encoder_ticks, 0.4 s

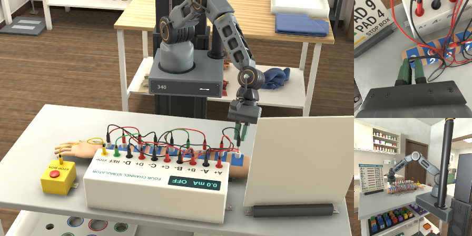R joints -32 43 84 -41 36 76, 609 259 153, 53 -13 -84, -24 -97 0, 11. Torso joints 518. Base. Camera 1871 183 1035, -83 -8 -54, -10 99 0
1682,2542,2999,1578,2462,2916,11,518,0,0,2048

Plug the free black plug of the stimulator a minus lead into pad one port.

1682,2546,2998,1576,2459,2920,0,518,0,0,2048
